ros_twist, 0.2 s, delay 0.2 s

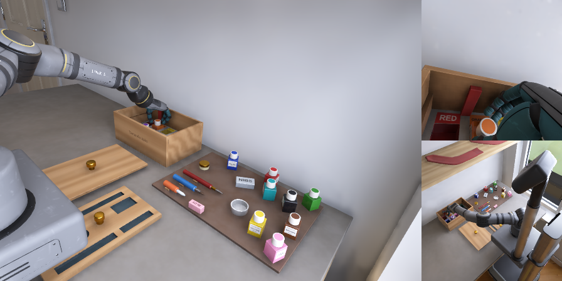R 630 279 67, 18 32 -93, 87 -48 0, 31, tips 13 18 105, 18 61 106, 3 61 105. Base. Camera 47 -443 472, 70 55 -46, 65 -75 9

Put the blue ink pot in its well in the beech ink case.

twist: {linear: {x: 0.004, y: -0.039, z: 0.163}, angular: {x: 0.00, y: 0.00, z: 0.00}}
gripper: {position: 0.032}
thumb: {thumb_x: 0.000, thumb_y: 0.000, thumb_z: 0.000}
index: {index_x: 0.000, index_y: 0.000, index_z: 0.000}
middle: {middle_x: 0.000, middle_y: 0.000, middle_z: 0.000}
cmd_vel: {linear: {x: 0.000, y: 0.000}, angular: {z: 0.00}}
